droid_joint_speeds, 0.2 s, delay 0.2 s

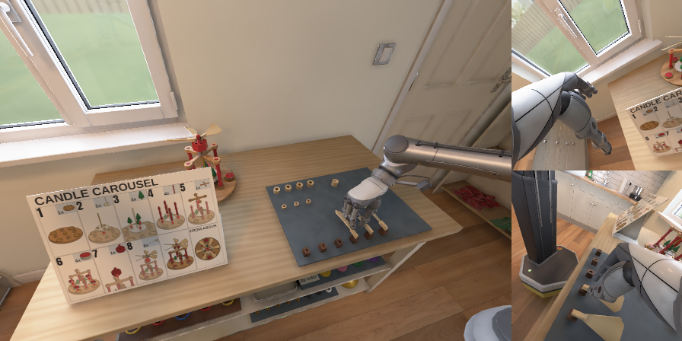R joints 45 87 -58 110 131 -71 -69, 429 -381 861, -26 3 -96, -8 100 5, 4, tips 16 36 135, 17 65 136, 7 47 80, -11 43 71. L joints 63 123 -38 129 99 -71 51, 455 480 1227, 0 -1 -100, -97 -26 0, 104, tips 9 10 133, 25 -112 135, 6 -113 135, -11 -113 131. Torso joints 681. Base. Camera 137 -14 1388, 74 -12 -66, -16 -99 0

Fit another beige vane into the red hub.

[-0.06, -0.07, -0.03, -0.04, -0.07, 0.06, -0.04, 0.94, 0.000, 0.000, 0.000, 0.000, 0.000, 0.000, 0.000, 0.000, 0.000, 0.000, 0.000, 0.000, 0.00, 0.00, 0.00, 0.00, 0.00, 0.00, 0.00, 0.00, 0.000, 0.000, 0.000, 0.000, 0.000, 0.000, 0.000, 0.000, 0.000, 0.000, 0.000, 0.000, 0.000, 0.000, 0.000, 0.00]
